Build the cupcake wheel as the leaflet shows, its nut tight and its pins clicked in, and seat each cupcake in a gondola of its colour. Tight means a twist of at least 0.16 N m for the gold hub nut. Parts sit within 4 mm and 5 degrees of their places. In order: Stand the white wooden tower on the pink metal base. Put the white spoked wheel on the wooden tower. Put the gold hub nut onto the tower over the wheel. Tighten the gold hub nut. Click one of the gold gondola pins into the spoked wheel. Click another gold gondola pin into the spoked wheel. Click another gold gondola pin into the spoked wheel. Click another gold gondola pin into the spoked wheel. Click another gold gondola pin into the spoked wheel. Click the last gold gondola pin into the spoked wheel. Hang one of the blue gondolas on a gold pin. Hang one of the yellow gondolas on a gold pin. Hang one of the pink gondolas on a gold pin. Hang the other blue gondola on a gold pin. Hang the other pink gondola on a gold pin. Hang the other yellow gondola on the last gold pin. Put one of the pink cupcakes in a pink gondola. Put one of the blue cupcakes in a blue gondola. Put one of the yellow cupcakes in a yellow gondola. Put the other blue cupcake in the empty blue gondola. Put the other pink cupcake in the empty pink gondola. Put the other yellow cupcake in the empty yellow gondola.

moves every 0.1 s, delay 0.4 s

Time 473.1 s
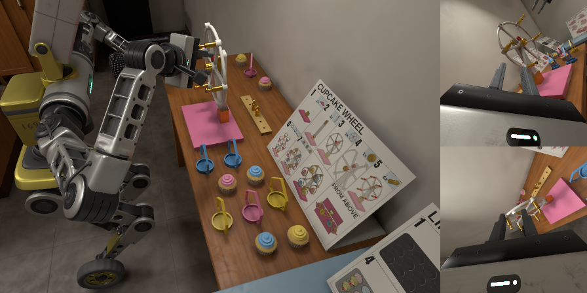C545 R492594415556545570479589459032e431617329 L456648524565461435476571434033e365629575

R500500501 B501500489
R500500502 L499500501
hold
R500500500
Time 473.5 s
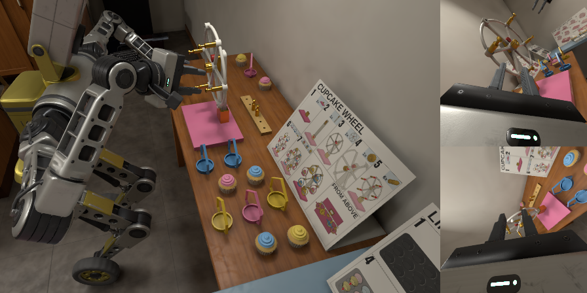C545 R488594397566545560473589463032e416617322 L469648510554461425466571438033e385629575

hold
hold
R500501501 L501500500500500500496
R499504503498498499500 L506502502500498502500
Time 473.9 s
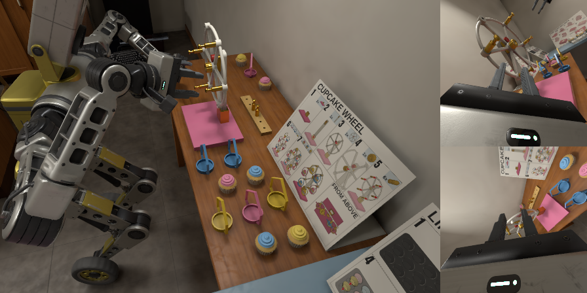C545 R487594396567545560473589463032e416617322 L469648510554461425466571439033e385629575

R498508506496495498500 L513505505500496504500
R496512510494492497500 L522509507499493507500
R495517513492490497500 L529512509499491510500
R495522516490488496500 L534513510500490511500
R496525519488486495500 L537515511500489513500
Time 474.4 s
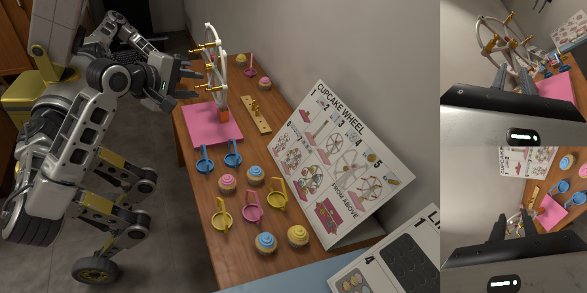C545 R487596398565545561476588460032e416618322 L472649511557463427465570438029e385630575

R496526521488486494500 L538516511499488514500
R497527522489486494500 L537516510499488515500
R498528522489486494500 L536516508500490515500
R499530523488487494500 L535515506500491515500
